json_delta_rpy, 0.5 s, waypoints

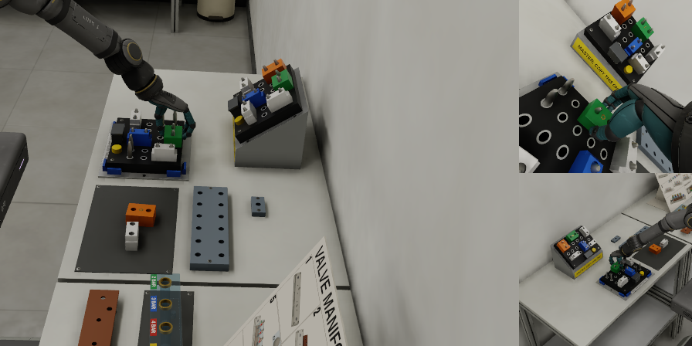R 505 186 54, 1 1 -100, 100 1 1, 35, tips 13 15 105, 18 62 106, 4 63 105. Base. Camera 568 -1222 880, 8 83 -55, 100 -5 8

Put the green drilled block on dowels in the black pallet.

{"arm": {"position": {"x": 0.0, "y": 0.0, "z": 0.3}, "grip": 0.51, "thumb": {"thumb_x": -0.2, "thumb_y": -3.6, "thumb_z": 0.2}, "index": {"index_x": 0.1, "index_y": 3.1, "index_z": 0.2}, "middle": {"middle_x": 0.0, "middle_y": 3.5, "middle_z": 0.2}}}
